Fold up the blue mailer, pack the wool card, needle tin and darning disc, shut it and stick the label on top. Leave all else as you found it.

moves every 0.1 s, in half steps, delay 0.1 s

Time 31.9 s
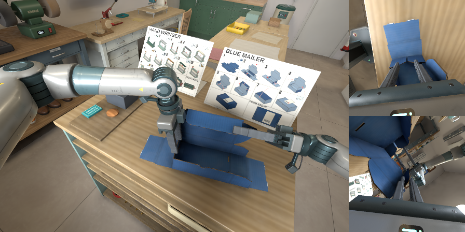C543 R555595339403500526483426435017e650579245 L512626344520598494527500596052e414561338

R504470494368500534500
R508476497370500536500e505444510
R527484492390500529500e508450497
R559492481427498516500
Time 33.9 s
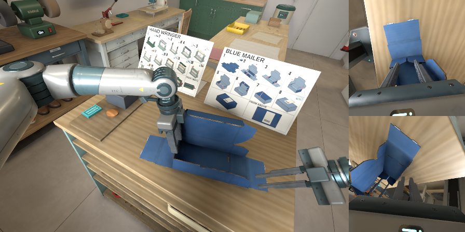C543 R573618305438575523513539409016e659557219 L512626344520598494527500596052e414561338

hold
hold
hold
R496500500500500500500
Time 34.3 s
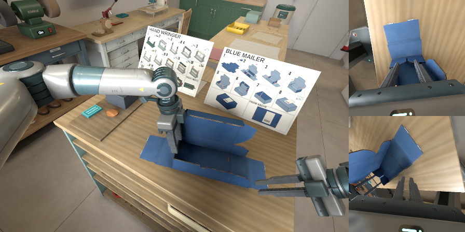C543 R573621303444578527528549417016e660557216 L512626344520598494527500596052e414561338

hold
hold
R488536507505490492484
R481566517509482483500
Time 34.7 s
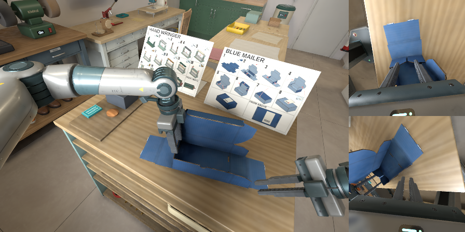C543 R573621303444578527528549417016e660557216 L512626344520598494527500596052e414561338

R481568542511476483500
R489544565507478489500
R491520585506478494500e479504596
R481508592504476498500e474502604
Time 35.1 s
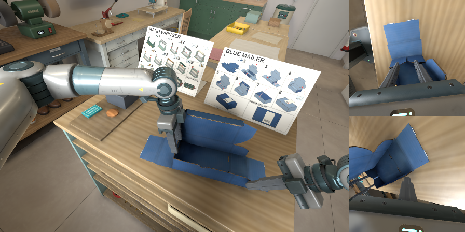C543 R571631310446581524542550424000e658561226 L512626344520598494527500596052e414561338

R463506589504474498500e468506609
R442508577504472498500
R422510554504472498500
R410512529504474498500
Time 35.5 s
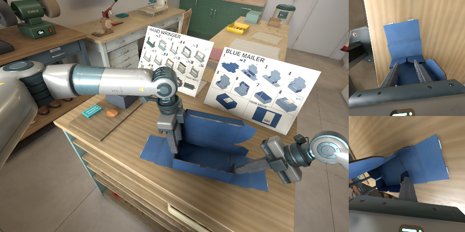C543 R565632324444581517554551433000e653562244 L512626344520598495527500596052e414561338

R406512501504476498500
R420508480504478498500
R446504476
R475498486504492500500
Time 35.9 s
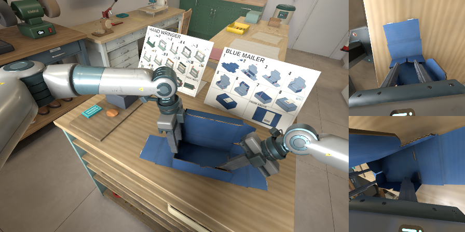C543 R550634324443582511563551442000e647564256 L512626344520598494527500596052e414561338

R505476512514496497500e504484496
R525452532528496494500e511470483 L500524498500498502500
R547432540537492489500
R565430535541488489500
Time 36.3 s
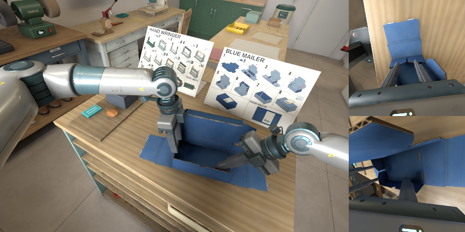C543 R551629326445582517566555449000e647562257 L512626344520598494527500596052e414560338

R579442538539484487500
R590460545539480487500
R597476559537478485500
R599488565537476483500
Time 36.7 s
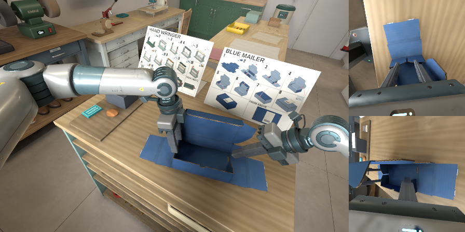C543 R564620333448580531574560470000e652558248 L512626344520598495527500596052e415560339

R600496569537476483500
R594506569535478483500
R565534561527484488500e498520502
R532564546515490491500
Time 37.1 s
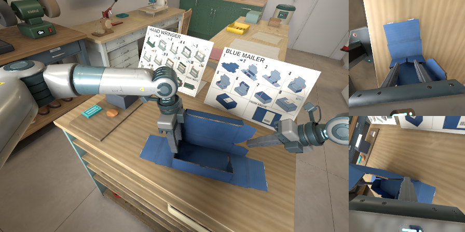C543 R580620345451577540582556493000e653560243 L512626344520598495527500596052e415560339

R497568510
R476554472
R457532439502500500500 L498524498
R442516424502500500500
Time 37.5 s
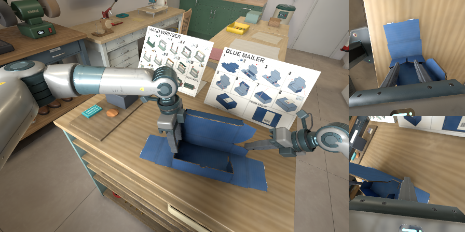C543 R580630346452577542584554498000e653564244 L512626344520598495527500596052e415560339

R423510434
R406510455
R399512488e478508556
R401512518
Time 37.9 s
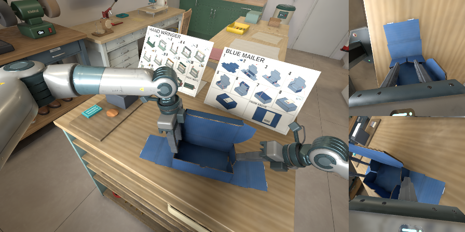C543 R568632336452576543584554498000e654565241 L512626344520598495527500596052e415561339

R415512547
R439508561
R464504551
R484496523
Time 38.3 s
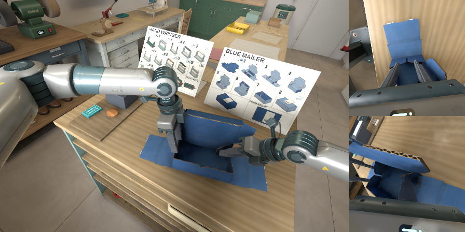C543 R555634343451577542584554498000e648567254 L512626344520598495527500596052e415560339

R499470486494502496500
R511438455487504491500
R530418442481506487500
R552420440477506484500
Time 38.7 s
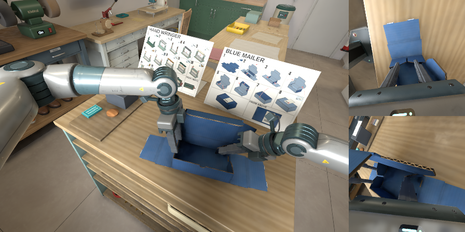C543 R555628340454580539585552495000e647565257 L512626344520598495527500596052e414560338

R580446444472506480500e518436471 Le504516500
R602474448472504476500e516448469 Le504516500
R619498451470506474500e514462469
R627512452470504472500e514474469
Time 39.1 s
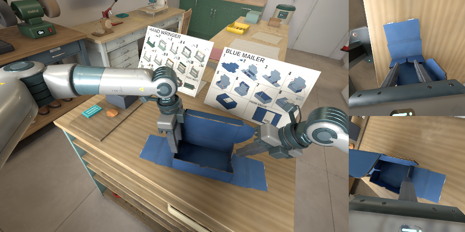C543 R568620331465589529590540485000e650554252 L512626344520598495527500596052e415561338

R629522454470506472500e510484475
R625530456470504472500e505488486
R615548459472504470500
R604564466473502468500
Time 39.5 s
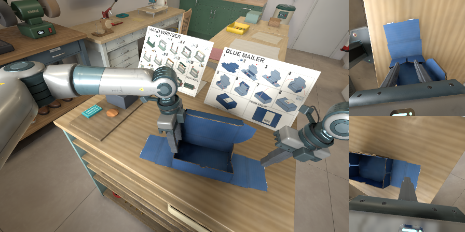C543 R589623324480597514595523477000e652551246 L512626344520598495527500596052e414561338

R586574473477502468500
R569572481482502471500
R543550487488502481500
R521526492
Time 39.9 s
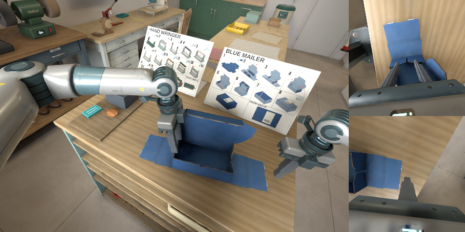C543 R604635320497600502597504474000e652552248 L512626344520598495527500596052e414561338

R506508498
hold
hold
hold
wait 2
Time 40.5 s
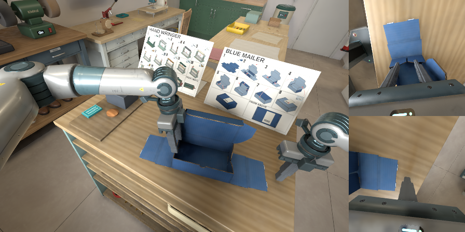C543 R605637319500600501597501474000e651553249 L512626344520598495527500596052e415561338

R498500502
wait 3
R494510504500494500536
R491520509498488498500
R489524509
R488518507
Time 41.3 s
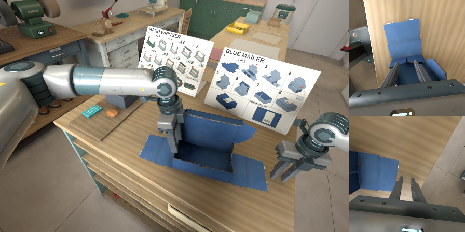C543 R605639320500600500597500477036e651554250 L512626344520598495527500596052e414561338

R484510505500498500500
R480504504
R480502504
hold
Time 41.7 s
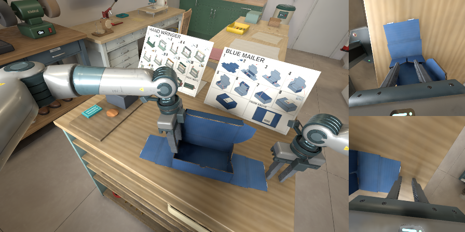C543 R603641321500600500598500479035e650555253 L512626344520598495527500596052e415561339

R488494503500498504500
R488486503505498508500
R486474503519500517500e521494454
R482462503534504523500
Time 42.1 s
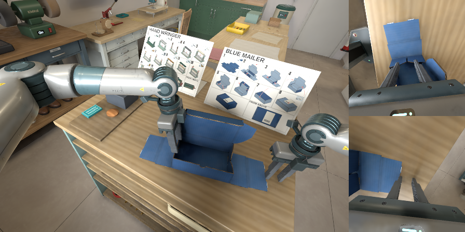C543 R602640321500600500598500479034e650555253 L512626344519598495527500596052e415561339

R472450504543514531500
R460442505543522537500
R446430508535524541500
R433422513526518546500
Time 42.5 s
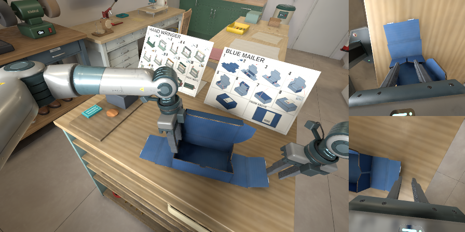C543 R600634321487597521595519474035e655555238 L512626344520598495527500596052e414561338

R415420519516512545500
R402426524511504541500
R390440529508502531500e493496535
R384456531506500524500e486494555
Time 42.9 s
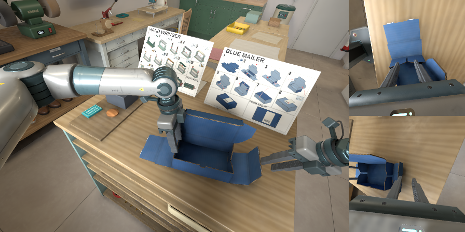C543 R587621324466588534585544470036e657555231 L512626344520598495527500596052e414561338

R382474533505500516500e478496576
R394490530503496508500
R459500515508480499500
R534504499514462495500
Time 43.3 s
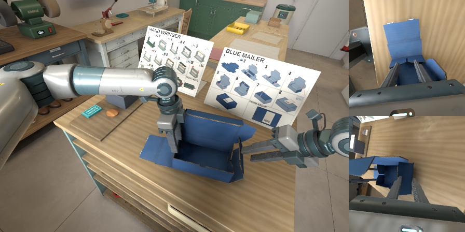C543 R569615329457583537579554472036e654554241 L512626344520598495527500596052e414561338

R593520483514464495500
R616542473
R600568474504490500500
R569582481502496502500e510524453
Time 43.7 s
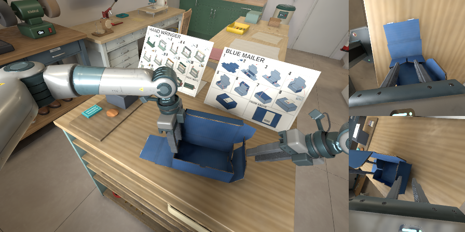C543 R578618328453581534584553490036e656557234 L512626344520598495527500596052e414561338

R510554497505496512500
R455510516510494521500
R414480527512494523500
R394474532512494519500
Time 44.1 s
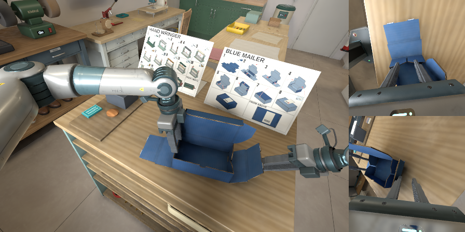C543 R584628327447577535581558494036e658561229 L512626344520598495527500596052e414561338

R400484526511496507500
R415494517508500497500
R433502509503504486500e483484560
R442506506498506476500e477474572
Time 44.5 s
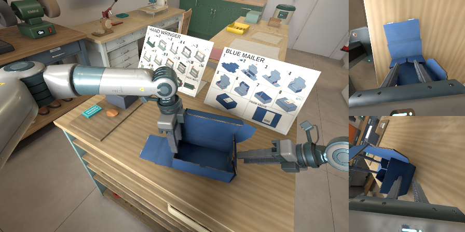C543 R568624331441571538577564499036e656563236 L512626344520598495527500596052e415561338

R454512508494508468500e472476580
R468524506491512463500e466482585 L500524498
R485530507491512465500e464486579
R497534508491512467500e466488573
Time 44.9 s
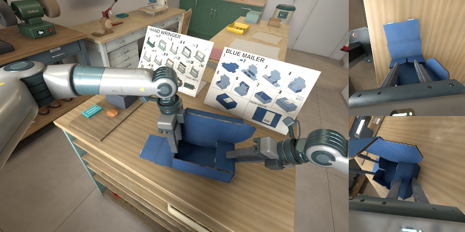C543 R561625332454580539586551495036e652559248 L512626344520598495527499596052e415561338

R497542510489512467500
R499544516489512465500
R499546518489514461500
R502544520489514459500
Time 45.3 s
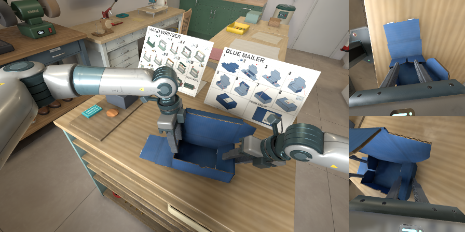C543 R560630333474589537593533486037e646556259 L513626344520598495527500596053e415561338

R502542522489514457500
R504542522489514457500
R503530518491512467500
hold
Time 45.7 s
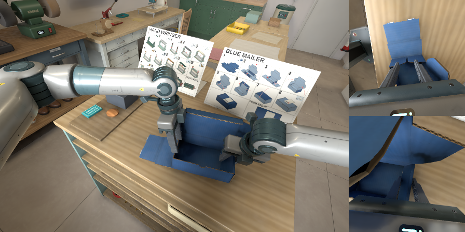C543 R561636336500595532597508477037e634555276 L513626344520598495527500596053e415561338

hold
R500504504
hold
hold
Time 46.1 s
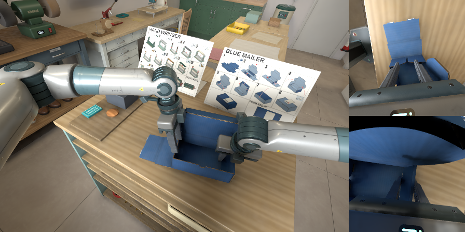C543 R561639337508595530597500474037e630555281 L513626344520598495527500596053e415561338

R512494499500500500490
R524486496500500500490
R522486496502500500490
R516490497502500500473
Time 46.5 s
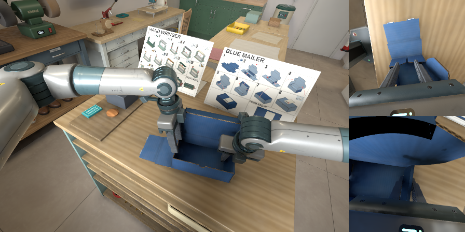C543 R563638337508595530597500475027e631554280 L512626344520598495526500596053e415561338

hold
R500498500500500500500
hold
hold
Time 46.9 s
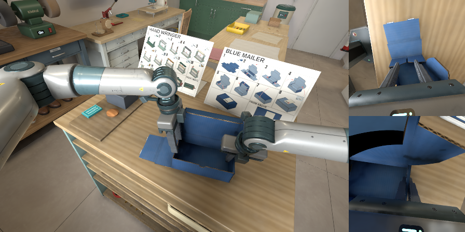C543 R564637336508595530597499475008e632554279 L512626344520598495526500596053e414561338

R500500500500500500500 L500500500500500500500
hold
hold
hold
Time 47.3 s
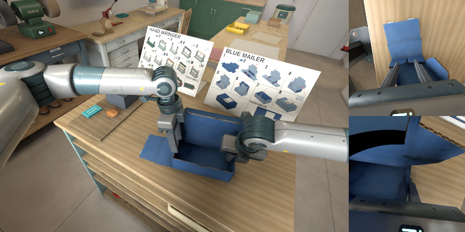C543 R564637337508595530597499475008e632554278 L513626344520598494527500596052e414561338

hold
R498496496 L498512496
R498496494500502502500 L498522494
L495524492
hold
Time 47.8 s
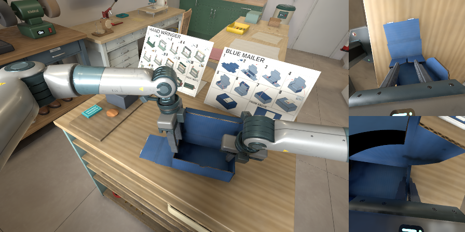C543 R564637336509595530597499474008e632553279 L513626344521598495527500596052e414561338

R498498498
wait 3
R498496498
hold
hold
R498496498 L498492494500500502460
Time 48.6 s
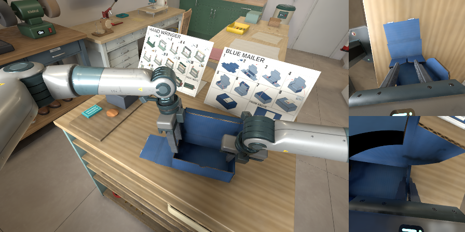C543 R564637336509595530596499474008e632553279 L513626344521598495527499596052e414561338

L501464490500498500460
L526450474501490486460
L557446455499480466480
L581464436498470448500
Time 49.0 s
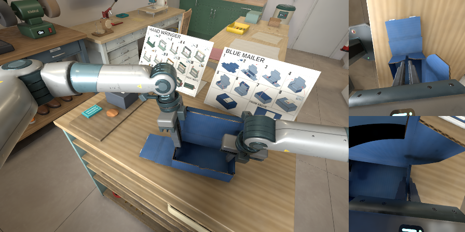C543 R564637336508595530597500474008e632553278 L515621342525597496524498597000e414560338

L597478426497464438500
L604486420497460432500
L608488419497460430500
L608488419496460428500
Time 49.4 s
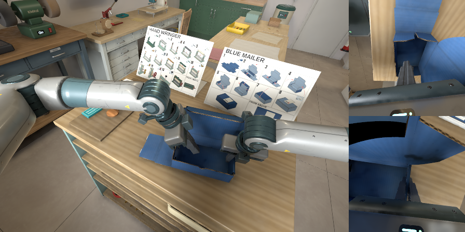C543 R564636336508595530597500474008e632553278 L531618331556583504501495600000e409569336

L604488424497464432500
L596492442498474448500e550634466
L588502465500484468500e566594477
L583512486e573554490
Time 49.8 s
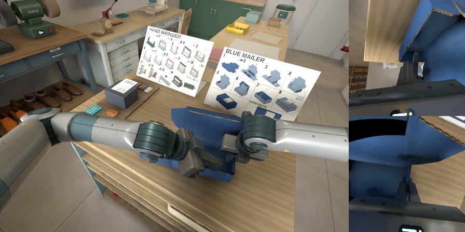C543 R564637336508595530597500474008e632553278 L548616320579559515481499598000e414592331

L576524496e572536494
L554534500e548532492
L528544498e521534486
R498500498 L506546498e501532484
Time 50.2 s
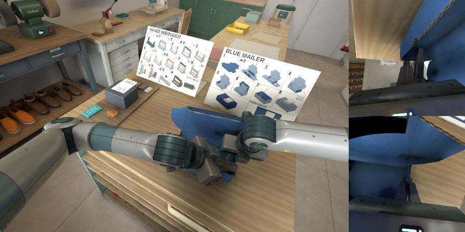C543 R565637336508595530597500474008e632553278 L560621319581556517479500598000e425600330

R494500496 L500546498e495530484
R494506496 L498544498e495522488
R494514496 L498544500
R494522496
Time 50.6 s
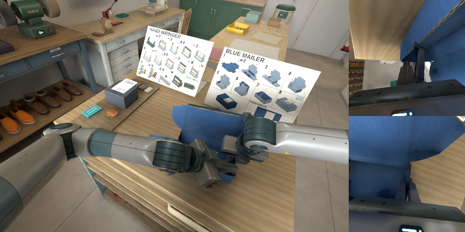C543 R565637336508595531597500475008e633554278 L560622319583552518479499598000e424604328

R496526496
R496528496
R496526496 L500536498
R496518494 L498514496
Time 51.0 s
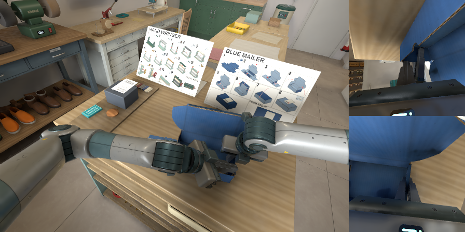C543 R565638336508595530597500474009e633554278 L560622319584552518479499598000e424605327

R496508494 L490490497
L459472493
R496506494 L429460487e447458512
L433464489e446462508
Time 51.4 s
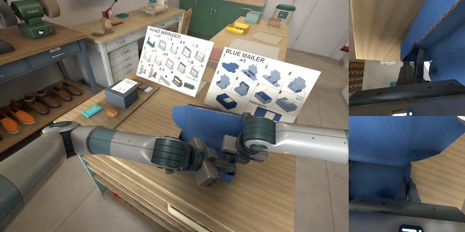C543 R565638336508595530597500474009e632554278 L557621319582555517479500598000e423603329

L457478491
hold
hold
hold
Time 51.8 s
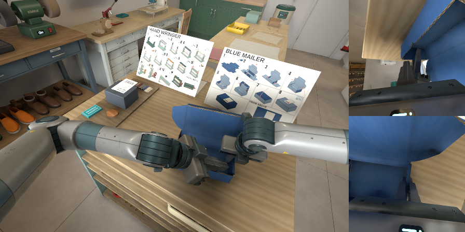C543 R564638336508595530597500474009e632554278 L550617318581556517479500598000e417599329

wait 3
L498498498
hold
hold
R500506498498500500507 L538508503
L571518507
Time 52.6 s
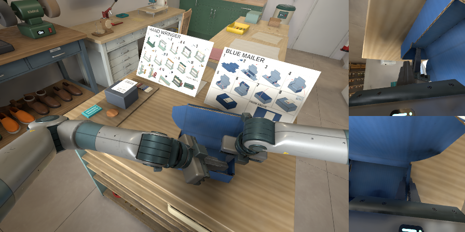C543 R564638336508595531597500474009e632554278 L550617318581556517479500598000e416598330

L571532505
L540538503e533524491
L512542501e505524488
L500540498e493524487
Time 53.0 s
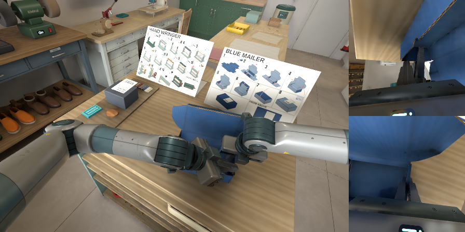C543 R564638336508595530597500474009e632554278 L560622319581556517480500598000e426602329

L498546498e493526487
L500554498e495524488
R498506498500500500507 L500554498
L500554498
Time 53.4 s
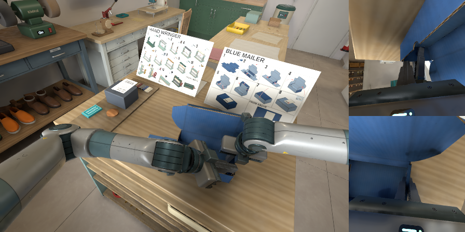C543 R564638336508595530597500474009e632554278 L560622319584552518480499598000e424605328

hold
hold
hold
hold
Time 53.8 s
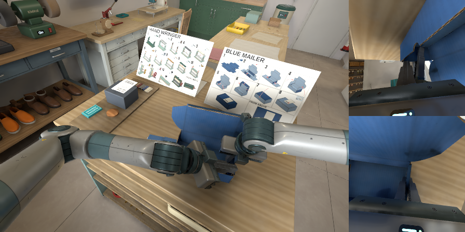C543 R564638336509595530597500474009e632555278 L560622319584551518480499598000e423606327

hold
L502550498
L502540498
L502526498
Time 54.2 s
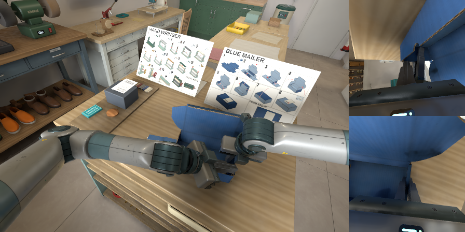C543 R564638336509595530597500474009e632555278 L560622319584551518480499598000e423606327

L500506498
L492488497
L461472493e477462516
L431460489e445458510
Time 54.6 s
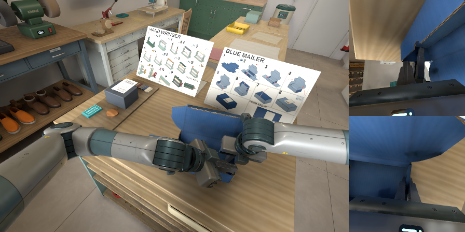C543 R564638336508595530597500474009e632555278 L560622319582555517479500598000e424604328

L433464491e442466506
L457480493
hold
L496498498
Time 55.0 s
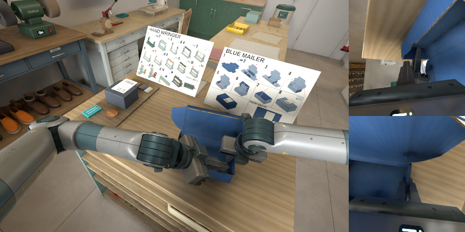C543 R564638336508595530597500474009e632555278 L550617317581556517479500598000e417599329

hold
hold
R500500498500500500517 L464500505513526511536
R500492496 L427498516524552522500
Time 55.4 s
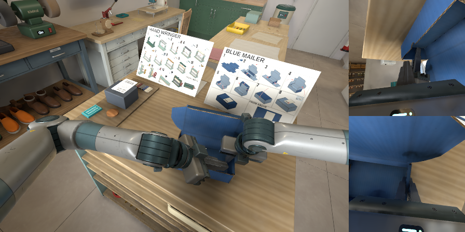C543 R564638336508595530597500474011e632555278 L550617317581556517480499598000e416598330

R497462488 L400494526532570530500
R492428481 L394490526533574532500
R488410473500500502500 L396490526530572530500
R486410471500498506500 L398490528530572530500
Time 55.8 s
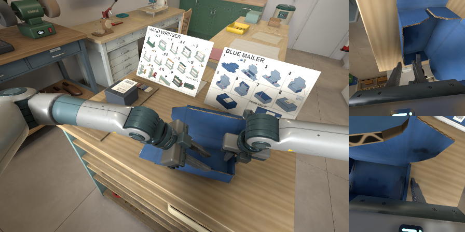C543 R564632334508595530597500474026e633552277 L535617321573568499519482597036e403577333

R480424471503496514500 L396494532530572530500
R467450483508490529500e536492453 L393500540535578533500
R453476492512484547500 L387506549537582535500
R446492500514480557500 L384512561537584537500
